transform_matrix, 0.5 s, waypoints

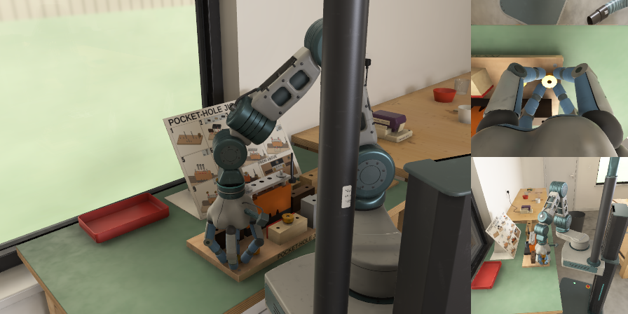R 282 212 19, 0 0 -100, 37 93 0, 27, tips 0 -23 158, 23 0 158, 0 23 158, -23 0 158. Base. Camera -545 454 609, 89 -27 -37, -31 -95 -4
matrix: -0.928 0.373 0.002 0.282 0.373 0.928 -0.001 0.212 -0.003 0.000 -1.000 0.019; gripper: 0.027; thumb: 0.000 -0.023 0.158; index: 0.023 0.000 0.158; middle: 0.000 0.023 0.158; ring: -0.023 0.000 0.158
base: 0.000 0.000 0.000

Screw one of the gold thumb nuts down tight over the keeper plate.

matrix: -0.928 0.373 0.002 0.282 0.373 0.928 -0.001 0.212 -0.003 0.000 -1.000 0.029; gripper: 0.010; thumb: 0.000 -0.014 0.153; index: 0.007 0.000 0.151; middle: 0.000 0.008 0.151; ring: -0.008 0.000 0.151
